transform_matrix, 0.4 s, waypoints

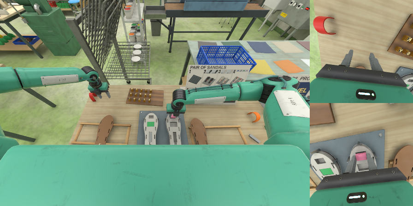R 441 -126 861, 0 0 -100, 0 -100 0, 33. L 576 365 899, 0 0 -100, 7 -100 0, 52. Base. Head 0 57. Camera 126 1 1504, 55 0 -84, 0 -100 0
right matrix: 1.000 -0.001 -0.001 0.441 -0.001 -1.000 0.004 -0.126 -0.001 -0.004 -1.000 0.861; gripper: 0.033
left matrix: 0.997 0.071 -0.003 0.576 0.071 -0.997 -0.001 0.365 -0.003 0.001 -1.000 0.899; gripper: 0.052
base: 0.000 0.000 0.000
head: 0.000 0.991

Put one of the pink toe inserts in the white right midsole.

right matrix: 1.000 -0.001 -0.001 0.442 -0.001 -1.000 0.003 -0.126 -0.001 -0.003 -1.000 0.854; gripper: 0.029
left matrix: 0.997 0.071 -0.003 0.576 0.071 -0.997 0.000 0.364 -0.003 0.000 -1.000 0.899
